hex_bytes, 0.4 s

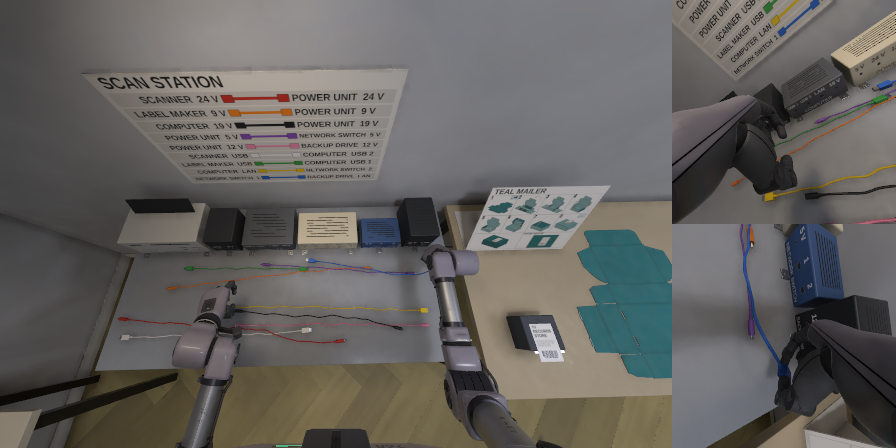R 386 862 205, 45 88 -12, -58 39 72, 4, tips 14 33 108, 22 59 110, 5 45 63, -12 43 56, -28 40 51. L -334 767 73, -2 99 10, 20 10 -97, 13, tips 16 -27 109, 23 -66 109, 5 -44 75, -11 -40 66, -27 -37 59. Base. Head 0 66. Camera 934, 0 91 41, 100 0 0

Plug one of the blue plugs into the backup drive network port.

7B18D07C14575C4499FFF800800800800800800800800800800800800800800800800800800800800800DCB800800800800800800800800800800800800800800800800800800800800
